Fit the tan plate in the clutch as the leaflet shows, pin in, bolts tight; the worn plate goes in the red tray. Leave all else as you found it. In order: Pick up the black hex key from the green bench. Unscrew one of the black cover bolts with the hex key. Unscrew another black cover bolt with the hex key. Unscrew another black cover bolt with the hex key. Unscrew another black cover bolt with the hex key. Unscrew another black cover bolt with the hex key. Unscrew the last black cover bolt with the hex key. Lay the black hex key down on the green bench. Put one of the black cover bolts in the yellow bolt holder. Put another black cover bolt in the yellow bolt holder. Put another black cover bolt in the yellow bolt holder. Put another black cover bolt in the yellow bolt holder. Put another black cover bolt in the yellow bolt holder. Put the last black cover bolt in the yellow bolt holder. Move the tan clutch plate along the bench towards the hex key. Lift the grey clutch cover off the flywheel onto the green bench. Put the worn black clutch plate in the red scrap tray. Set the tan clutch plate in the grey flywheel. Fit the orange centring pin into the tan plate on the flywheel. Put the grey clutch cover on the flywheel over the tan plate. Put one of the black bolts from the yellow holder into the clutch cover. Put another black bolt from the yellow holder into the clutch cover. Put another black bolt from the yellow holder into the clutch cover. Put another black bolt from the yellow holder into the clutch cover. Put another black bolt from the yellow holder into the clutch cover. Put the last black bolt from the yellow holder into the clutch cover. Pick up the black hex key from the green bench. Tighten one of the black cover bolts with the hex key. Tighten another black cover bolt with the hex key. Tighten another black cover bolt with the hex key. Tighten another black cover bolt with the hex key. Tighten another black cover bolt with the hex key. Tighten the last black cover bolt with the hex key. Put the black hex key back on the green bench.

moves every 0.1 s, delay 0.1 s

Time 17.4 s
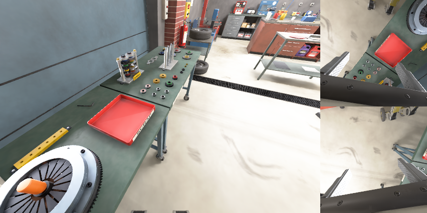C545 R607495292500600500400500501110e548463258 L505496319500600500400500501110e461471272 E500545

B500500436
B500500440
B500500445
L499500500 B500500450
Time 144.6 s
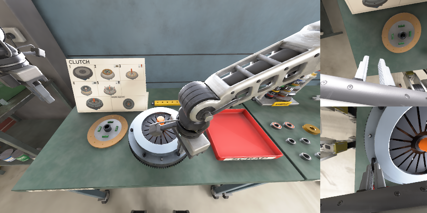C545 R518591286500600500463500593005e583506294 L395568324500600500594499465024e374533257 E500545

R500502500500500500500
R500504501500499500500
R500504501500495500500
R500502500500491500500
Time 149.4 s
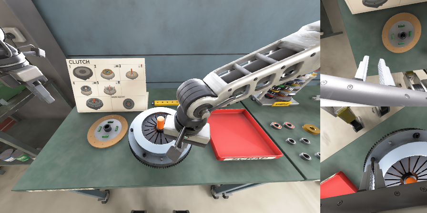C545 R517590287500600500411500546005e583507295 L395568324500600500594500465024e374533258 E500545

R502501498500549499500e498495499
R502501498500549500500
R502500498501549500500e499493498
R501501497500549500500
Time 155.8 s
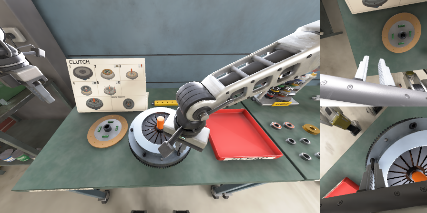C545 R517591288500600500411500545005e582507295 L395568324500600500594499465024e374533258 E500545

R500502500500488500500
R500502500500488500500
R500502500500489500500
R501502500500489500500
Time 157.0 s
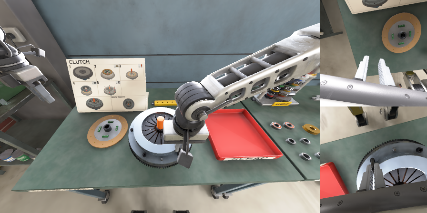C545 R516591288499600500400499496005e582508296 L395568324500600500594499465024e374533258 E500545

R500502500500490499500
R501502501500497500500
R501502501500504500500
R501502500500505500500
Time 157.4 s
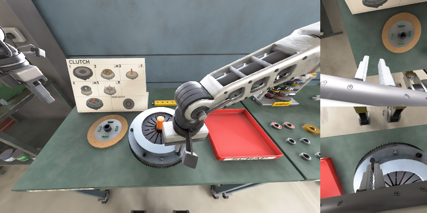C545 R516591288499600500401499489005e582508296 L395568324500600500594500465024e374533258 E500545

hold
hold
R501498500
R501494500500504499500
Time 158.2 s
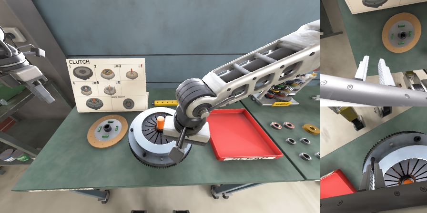C545 R517590288500600500405500531005e582507295 L395568324500600500594499465024e374533258 E500545

R502501498501549500500
R501501498501549500500e498494498
R501501498500549500500
R501500498500549500500
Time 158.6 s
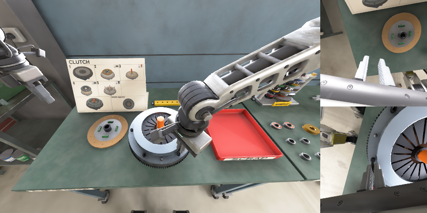C545 R517590287500600500459500591005e582504294 L395568324500600500594500465024e374533257 E500545

R501500497500549500500e497495499
R500501497500546500500
R500501498500529500500
hold
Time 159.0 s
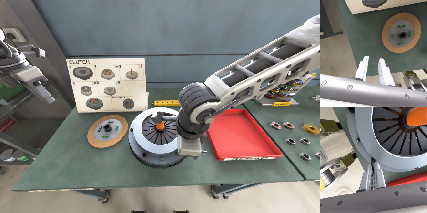C545 R518591286500600500517500599005e581502294 L395568324500600500594499465024e374533258 E500545

hold
hold
R500502501
R500504501
R500503500499495500500
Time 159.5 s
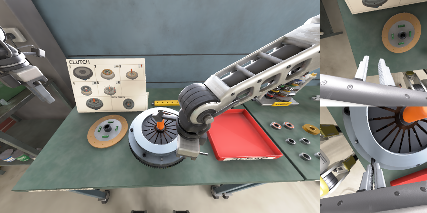C545 R518591286500600500520500598005e581503294 L395568324500600500594500465024e374533257 E500545

R500502500499491500500
R500502500500489500500
R500502500500488500500e497499500
R499502500500488500500
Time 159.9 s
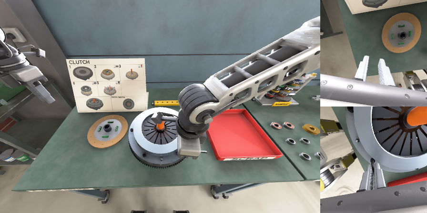C545 R518592286500600500509500600005e581503294 L395568324500600500594500465024e374533257 E500545

R499502500500489500500
R500502500499492500500
R500502500499494500500
R500502500500495500500
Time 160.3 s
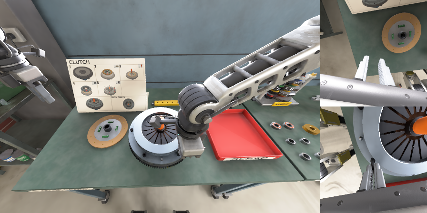C545 R518592286500600500493500600005e581503294 L395568324500600500594500465024e374533257 E500545

R500502500500496500500
R500502500500496500500
R500502500500496500500
R500502500500496500500
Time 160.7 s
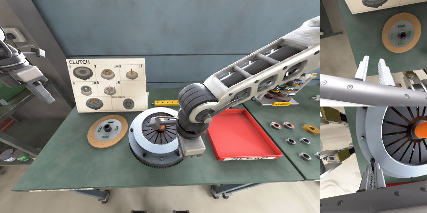C545 R518592286500600500487500599005e581503294 L395568324500600500594500465024e374533258 E500545

R500502500500496500500
R500500500500500500500
hold
hold
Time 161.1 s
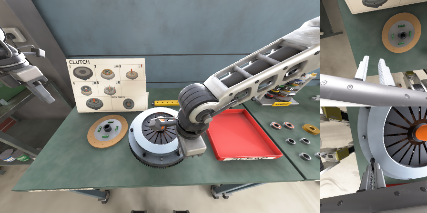C545 R518592286500600500484499599005e581503294 L395568324500600500594500465024e374533257 E500545

hold
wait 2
R500501500500502500500
R500503499499503500500
R500503499499501500500
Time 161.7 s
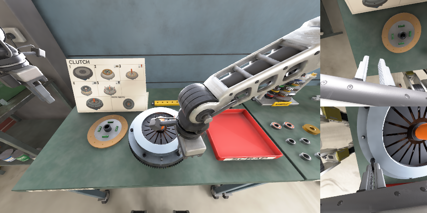C545 R518592286500600500486500599005e581504294 L395568324500600500594500465024e374533258 E500545

R500503499500498500500
hold
hold
R500498499499499500500
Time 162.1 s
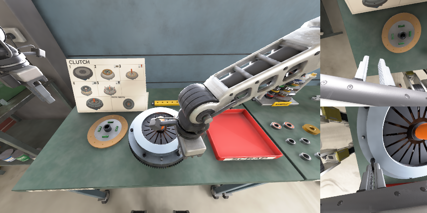C545 R518592286500600501485499599005e581504294 L395568324500600500594500465024e374533258 E500545

R500494499499503500500
R502494499500522499500
R503497498500542499500e500492497
R502499497500551500500
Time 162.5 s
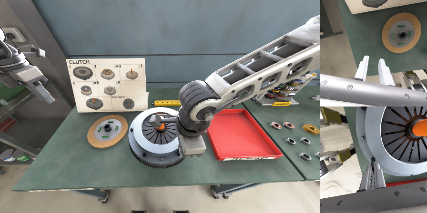C545 R518590286500600500508500600005e582502293 L395568324500600500594499465024e374533257 E500545

R500500496500553500500
R498501496500553500500e492490498
R497501497500553499500e490490499
R496500497500553499500
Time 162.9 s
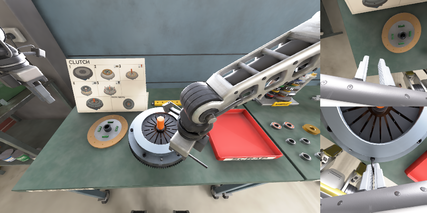C545 R518590284500600500577500564005e579498292 L395568324500600500594500465024e374533257 E500545

R496500499500553500500
R496501499500552500500
R496501500500553500500e489490498
R496501501500553500500
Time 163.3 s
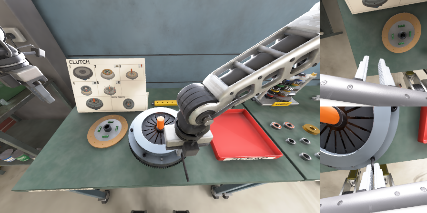C545 R516590284500600500600500490005e575495292 L395568324500600500594500465024e374533257 E500545

R496500502500553499500
R497500502500553499500
R497500502500549500500
R498500502500530500500
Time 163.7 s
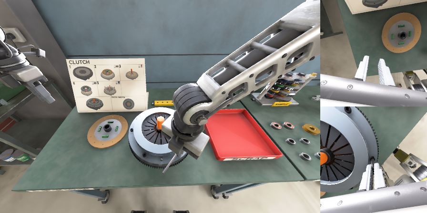C545 R514590284500600500562500422005e571492291 L395568324500600500594500465024e374533257 E500545

R499500501500511500500
hold
hold
R500501499
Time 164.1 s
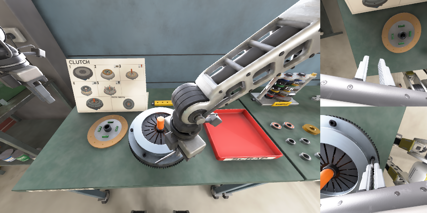C545 R514590285500600500547500412005e571491291 L395568324500600500594500465024e374533257 E500545

R500502499501499500500
R501503499501497500500
R501503500500496500500
R500503500500495500500
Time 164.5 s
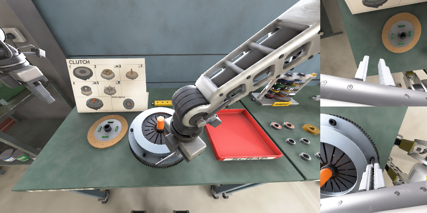C545 R514592284500600500550500414005e570492291 L395568324500600500594499465024e374533257 E500545

R500502500500495500500
hold
R500502500500499500500
hold
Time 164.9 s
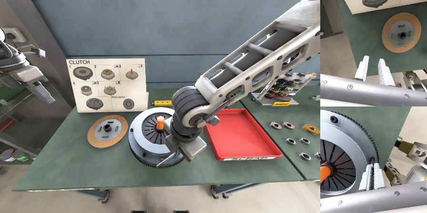C545 R514592284500600501554500416005e570492291 L395568324500600500594500465024e374533258 E500545

hold
R500502500500495500500
R500502500499490500500
R501502500499488500500
R501502500500488500500
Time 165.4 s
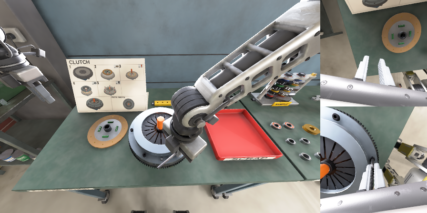C545 R514592284501600500562500422005e571493292 L395568324500600500594500465024e374533258 E500545

R501502499500488500500
R501502499500489500500
R501502500500489501500
R501502500500488500500e501500500
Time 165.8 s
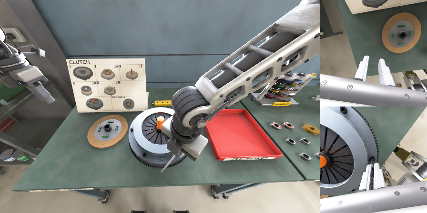C545 R514592284500600500575500433005e572494292 L395568324500600500594499465024e374533257 E500545

R501502500500488500500
R501502499500489500500
R501501499500491500500
R501501499500494500500
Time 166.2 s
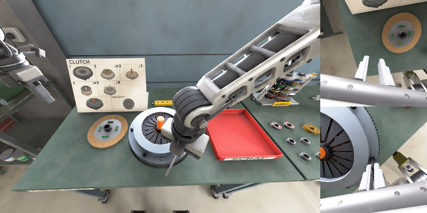C545 R515592284500600501585500447005e572494292 L395568324500600500594499465024e374533258 E500545

R501501500500496500500
R501501500499496500500
R501501500499496500500
R501501500500496500500
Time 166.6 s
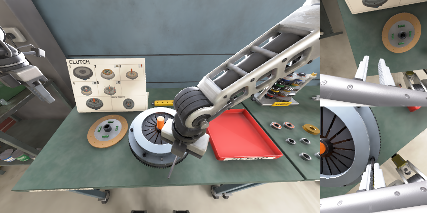C545 R515592284500600500588500453005e573494292 L395568324500600500594499465024e374533258 E500545

R501501500500496500500
R501501500500497499500
R501501500500497499500
R501501500500496500500
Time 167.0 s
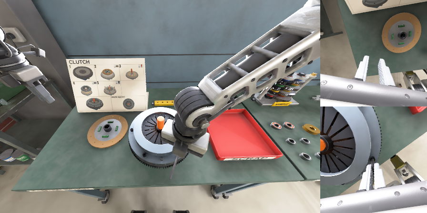C545 R515592284500600500590500457005e573494292 L395568324500600500594499465024e374533258 E500545

R501501500500496500500
R501501500500496500500
R501501500500493500500
R502501499500490500500
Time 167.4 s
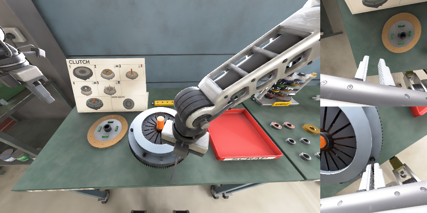C545 R515592284500600501593501464005e574495292 L395568324500600500594499465024e374533258 E500545

R502501499500489500500
R502501500500488499500
R502501500499488499500
R502501500499489500500
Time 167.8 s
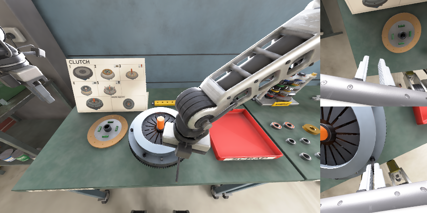C545 R516592283500600501598500481005e575496292 L395568324500600500594499465024e374533258 E500545

R502501500500489500500
R502501500500489499500e498499500
R501501500500489499500
R502501500500489500500
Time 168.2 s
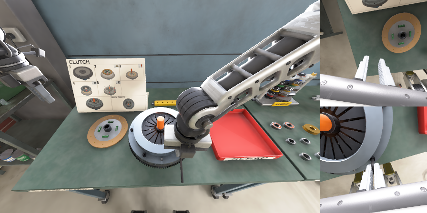C545 R516592283500600500600500497005e575496292 L395568324500600500594499465024e374533258 E500545

R502501500500489500500
R502500500500489500500
R501500500500492499500
R501500500500495499500
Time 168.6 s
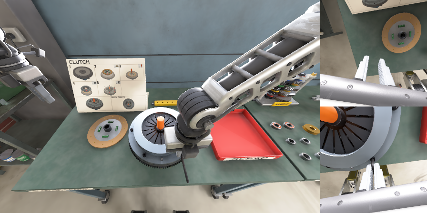C545 R517592283499600501599501514005e576497292 L395568324500600500594499465024e374533257 E500545

R501500500500496500500
R501500500500496500500
R501500500500496500500
R501500500500497499500
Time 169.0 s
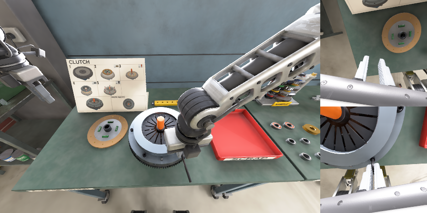C545 R517592283499600501598501520005e577497292 L395568324500600500594499465024e374533257 E500545

R500500500500502499500
R500500500500506500500
R500500500500505500500
hold
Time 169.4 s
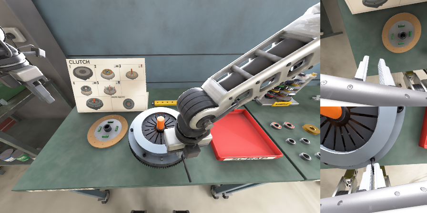C545 R517592283499600501599501517005e576497293 L395568324500600500594499465024e374533257 E500545

hold
R501501500500492500500
R502502500500485500500
R502502500500482500500
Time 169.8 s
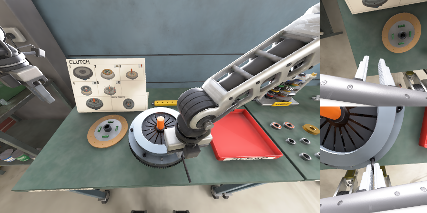C545 R517592283499600501597500524005e577498293 L395568324500600500594499465024e374533258 E500545

R502502501499480500500e501501500
R502501501499470500500
R503500502500460500500
R503500503500455500500
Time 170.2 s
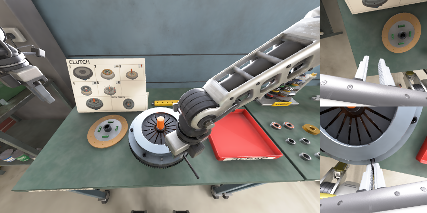C545 R518593284499600500580501560005e579499293 L395568324500600500594499465024e374533257 E500545

R502500503500454500500e505504500
R502500504500454500500
R501500504500454500500
R500500504500454500500e502505502
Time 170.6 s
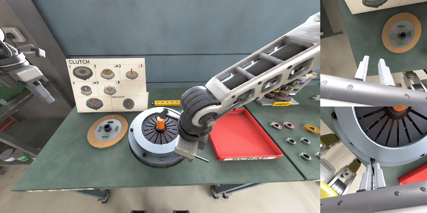C545 R519592285500600500524501597005e581501293 L395568324500600500594499465024e374533257 E500545

R500500504500454500500e501503501
R499500504500454500500e501504501
R498500503500454501500e501504501
R498500503500453501500
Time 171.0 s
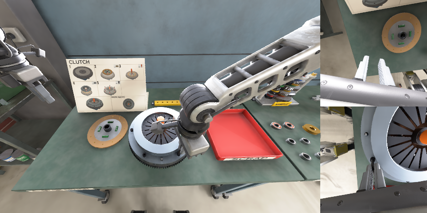C545 R519592287500600500464501593005e581503293 L395568324500600500594499465024e374533257 E500545

R497500502500457500500
R498500501500473500500
hold
hold
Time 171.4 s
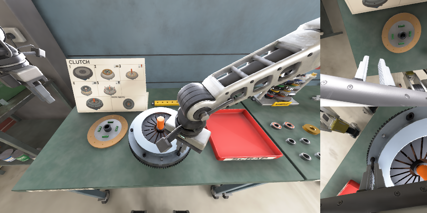C545 R518592288500600500418500557005e582505294 L395568324500600500594499465024e374533257 E500545

hold
R498500500500477500500
R497499501500453500500e498502502
R496499500499445500500
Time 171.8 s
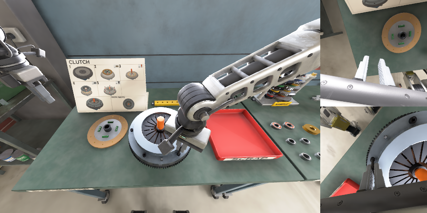C545 R517592288500600500411500545005e581505294 L395568324500600500594499465024e374533257 E500545

R496499500499445500500
R496499498500445500500e496503502
R496499498500445500500e496501502
R497500497500444500500e497503502
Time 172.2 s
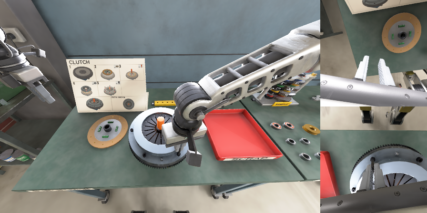C545 R515592288500600500411500455005e580507296 L395568324500600500594499465024e374533257 E500545

R497499496499449500500
R499495498500470500500
R500492499500496500500
R502494501500525499500
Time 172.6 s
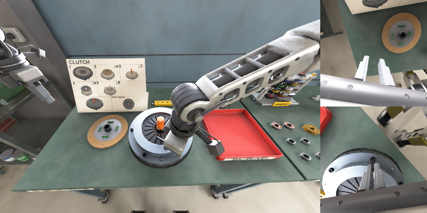C545 R514591287500600500449500414005e580508296 L395568324500600500594499465024e374533257 E500545

R503498503500547500500e501492496
R504500504500557500500
R505500503500558500500
R505500501500558500500
